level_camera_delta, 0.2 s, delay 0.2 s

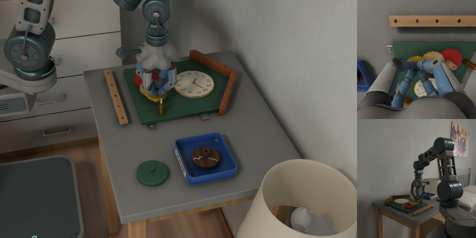R -28 883 1095, 0 100 0, 47 0 88, 10, tips 0 -14 158, 15 0 157, 0 15 158, -15 0 157. Base. Camera 937, 3 67 74, 100 -4 0

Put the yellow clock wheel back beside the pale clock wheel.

R500506500500500500505t500497500i503500500m500503500r497500500 B500500500
